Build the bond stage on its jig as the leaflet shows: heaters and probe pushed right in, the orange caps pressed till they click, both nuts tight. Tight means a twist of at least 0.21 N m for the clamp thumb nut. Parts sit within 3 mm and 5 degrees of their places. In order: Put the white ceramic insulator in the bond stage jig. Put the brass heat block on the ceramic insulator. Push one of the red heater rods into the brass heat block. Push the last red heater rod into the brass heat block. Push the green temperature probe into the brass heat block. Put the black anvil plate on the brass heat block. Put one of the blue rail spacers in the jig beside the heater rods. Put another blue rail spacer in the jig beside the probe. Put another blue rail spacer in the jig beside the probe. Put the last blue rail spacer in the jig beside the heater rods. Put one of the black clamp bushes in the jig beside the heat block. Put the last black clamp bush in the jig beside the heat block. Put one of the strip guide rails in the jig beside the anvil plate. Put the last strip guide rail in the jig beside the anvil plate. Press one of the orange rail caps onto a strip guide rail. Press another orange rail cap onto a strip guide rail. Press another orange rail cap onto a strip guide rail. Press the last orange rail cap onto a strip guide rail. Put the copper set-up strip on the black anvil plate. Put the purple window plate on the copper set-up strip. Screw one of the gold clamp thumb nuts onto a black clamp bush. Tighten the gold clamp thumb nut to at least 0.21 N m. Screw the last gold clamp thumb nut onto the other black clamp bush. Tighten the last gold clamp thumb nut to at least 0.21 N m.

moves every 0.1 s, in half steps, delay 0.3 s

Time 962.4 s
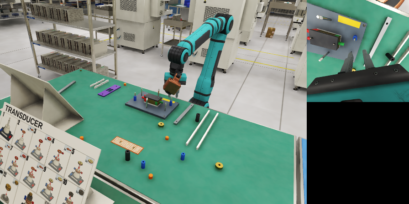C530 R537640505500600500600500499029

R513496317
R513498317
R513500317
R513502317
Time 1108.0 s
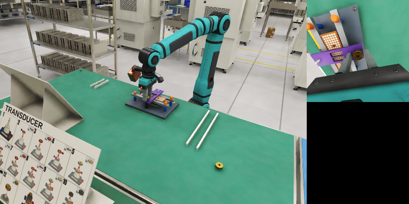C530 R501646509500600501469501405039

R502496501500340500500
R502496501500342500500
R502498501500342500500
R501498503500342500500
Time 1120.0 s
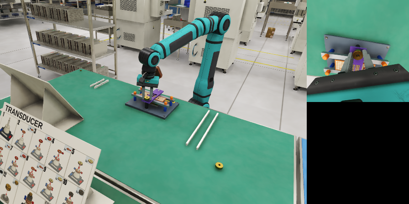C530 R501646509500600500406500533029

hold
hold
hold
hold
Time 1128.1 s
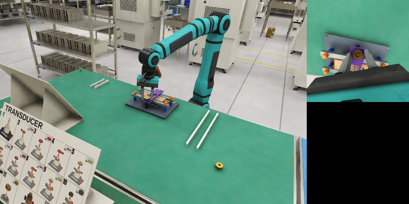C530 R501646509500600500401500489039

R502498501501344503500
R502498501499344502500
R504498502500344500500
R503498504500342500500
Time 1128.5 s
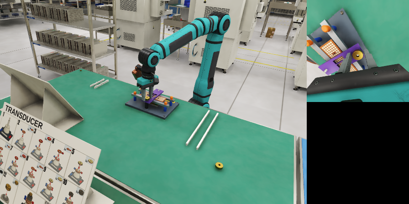C530 R501647509500600500440501420039

R503498504500342500500
R501496503500342500500
R502496501500344500500
R502496501500344500500
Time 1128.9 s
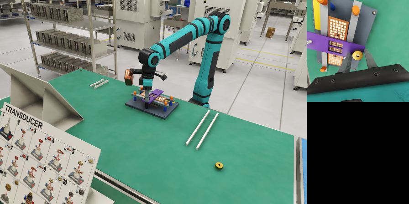C530 R501647509500600500518500402039

R502498501500344500500
R501498503500344500500
R501498503500344500500
R501498503500344500500
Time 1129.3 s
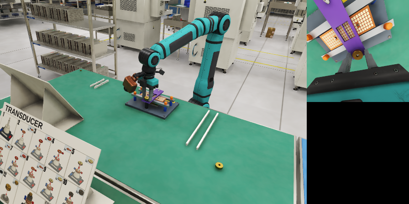C530 R501646509500600501584500446039

R502498501500342500500
R502498501500342500500
R502498501501342498500
R502498501501344498500
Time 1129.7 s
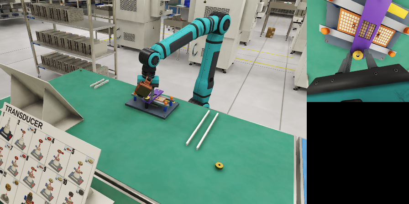C530 R501647509500600500597500525039

R502498501501348498500
R502498501500380500500
hold
R501498503500464500500
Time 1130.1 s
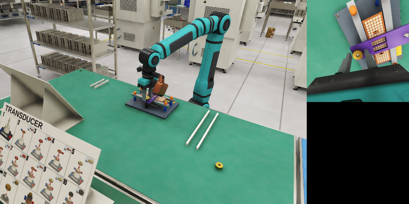C530 R501647509500600500548500588039

hold
hold
hold
hold
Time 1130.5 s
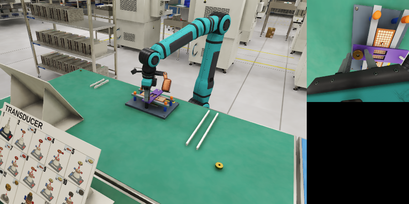C530 R501647509500600500517500598039

R502496501500546500461
R502496501500592500500
R502498501500632500500
R502498501500648500500
R502498501500654500500
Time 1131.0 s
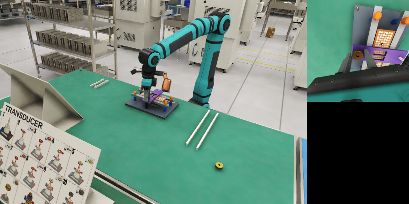C530 R501647509500600500525500597029

R502498501499656502500
R502498501499656502500
R502498501499656502500
R502496501499656502500
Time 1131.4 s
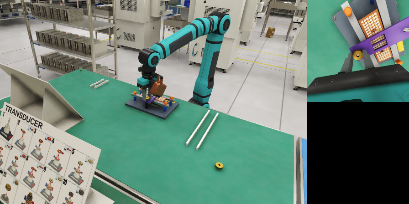C530 R501647509500600500585499553029

R502496501499656502500
R502496501499658502500
R502496501499658502500
R502496501499658502500
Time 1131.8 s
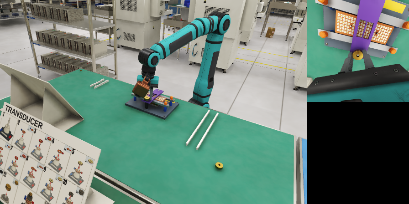C530 R501647509501600500597499474029

R502496501499656502500
R502496501499656502500
R502496501499656502500
R502496501500654500500
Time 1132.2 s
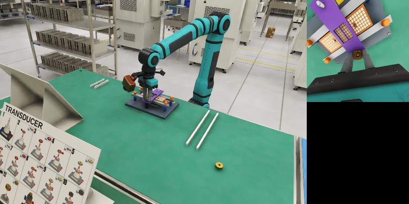C530 R501647509500600500547500412029

R502498501500644500500
R502498501498630499500
R502498501498616499500
R502498501498604499500
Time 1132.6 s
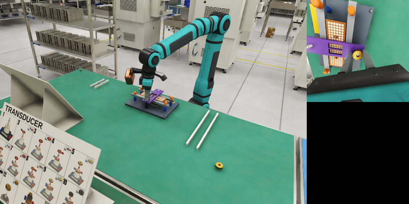C530 R501647509500600500469500405029

R501498503498594499500
R501498503500582500500
R501498503500570500500
R502498501500556500500
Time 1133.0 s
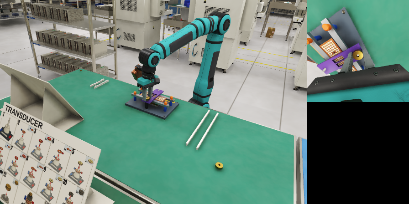C530 R501647509500600500420500440030

R502498501500542500500
R502498501500530500500
hold
hold
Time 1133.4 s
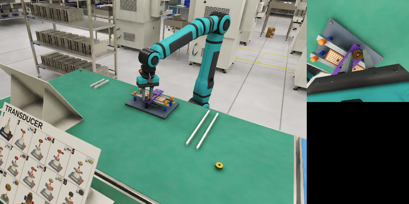C530 R501647509500600500404500472029

hold
hold
hold
R502498501499510502500
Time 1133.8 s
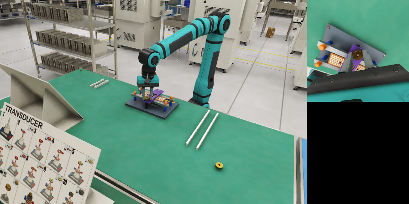C530 R501647509500600500402500481029

R502498501499516502500
R502498501499522502500
R502498501500524500500
R501498503500520500500
hold
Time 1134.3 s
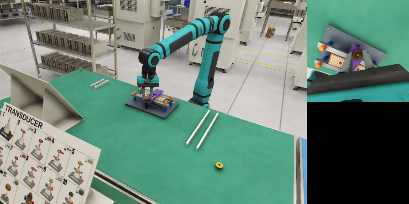C530 R501647509500600500401500485029

hold
hold
hold
R502498501500510500500
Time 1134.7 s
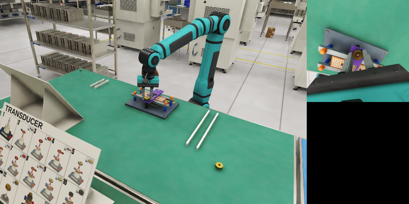C530 R501647509500600500400500494029

R502498501500516500500
R502498501500522500500
R502498501500524500500
hold
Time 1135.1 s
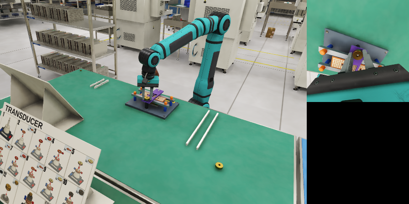C530 R501647509500600500400500497029

hold
hold
hold
hold
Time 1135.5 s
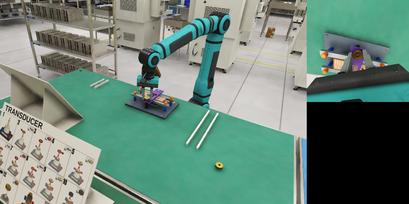C530 R501647509500600500400500507029

R501498503500510500500
R501498503500516500500
R501498503499522502500
R502498501499524502500
hold
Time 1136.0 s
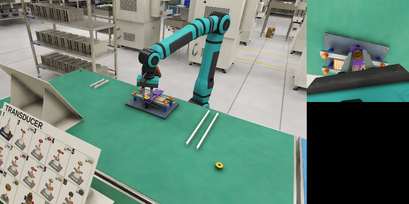C530 R501647509500600500401500510029

hold
hold
hold
R501498503500502500500
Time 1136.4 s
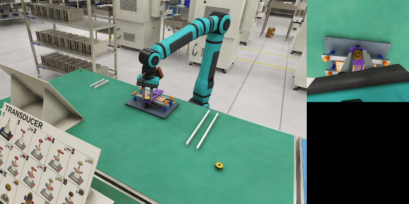C530 R501647509500600500402500520029

hold
hold
R501498503500508500500
R502498501500514500500
R502498501500520500500
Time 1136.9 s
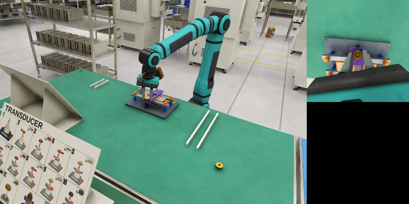C530 R501647509500600500402500521029

R502498501500522500500
R502498501500518500500
hold
hold
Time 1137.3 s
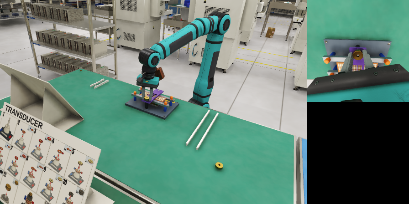C530 R501647509500600500404500529029

hold
hold
R503498504500510500500
R503498504500516500500
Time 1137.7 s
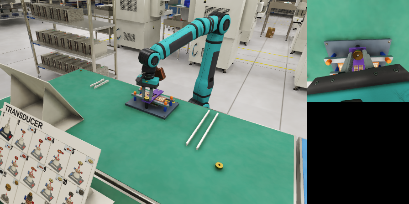C530 R501647509500600500406500533029

R503498504497522501500
R502498501499524502500
R502498501500520500500
hold
hold
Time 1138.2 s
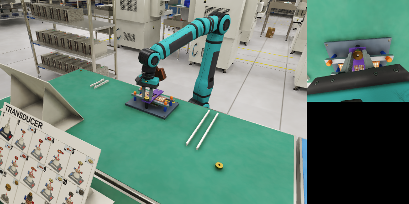C530 R501647510500600500408500539029

hold
hold
R502498501497502501515
R502498501497502501514
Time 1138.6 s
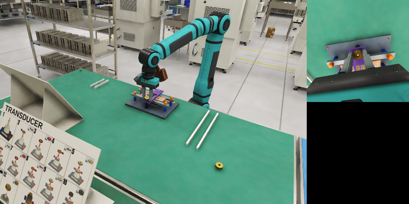C530 R501647509500600501411500545029

hold
R501496503500500500500
R501494503
R501480503
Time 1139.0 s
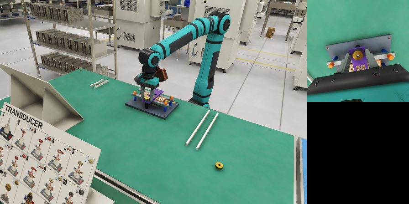C530 R501647509500600500411500546043

R504464500
R513448487500492500500
R527442469500480500500
R551446434500454500500
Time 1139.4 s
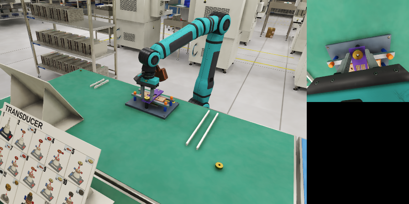C530 R501645510500600500411500545043

R574456405500430500500
R589468383500406500500
R594478377500394500500
R594486379500386500500
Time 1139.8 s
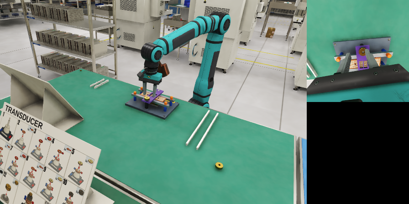C530 R507637502500600500404500529043

R591492384500382500500
R586496391498382499500
R583498396498382499500
R579498399498382499500
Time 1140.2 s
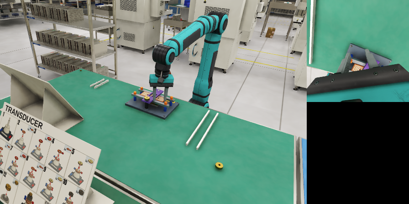C530 R521635484499600501404500473043

R578498401500380500500
R576498401500380500500
R574498405500380500500
R574498405499382497500
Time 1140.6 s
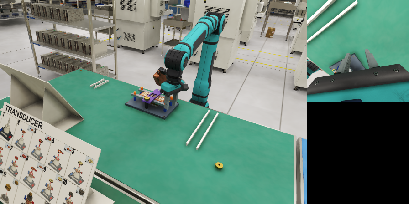C530 R532634468499600500437500422043

R574498405499382497500
R575498403498382499500
R575500403498382499500
R578500402500382500500
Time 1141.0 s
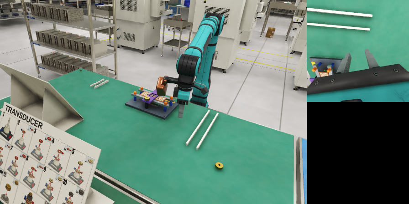C530 R543634453500600501494501400043

R579502399500382500500
R582506393500382500500
R585512388498382499500
R590524382498382499500
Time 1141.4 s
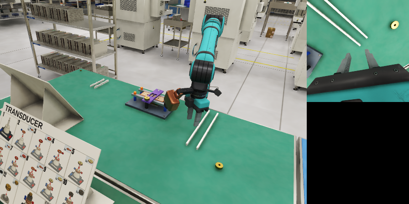C530 R555634438499600501553501415043

R592540378498384499500
R587562387500396500500
R575580403501414498500
R553580433499442497500
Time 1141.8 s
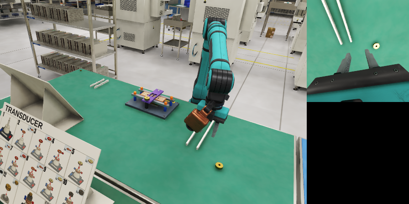C530 R567637421499600500592501461043

R531566460
R513546482498486499500
R504526493
hold
